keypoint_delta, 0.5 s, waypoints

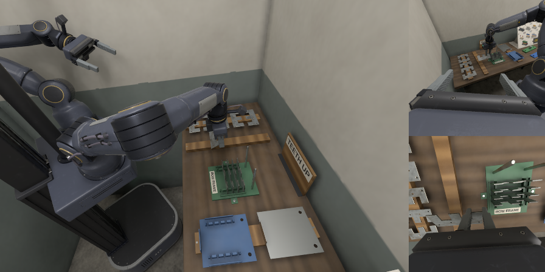R 20 545 514, 7 100 0, 8 0 -100, 24. L -411 267 723, 88 43 -21, -29 14 -95, 110. Base. Camera 1508, -6 70 71, 100 8 0

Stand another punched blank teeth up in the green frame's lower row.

R418508420621458486617458534 L499500500501500500500499500 B500500500
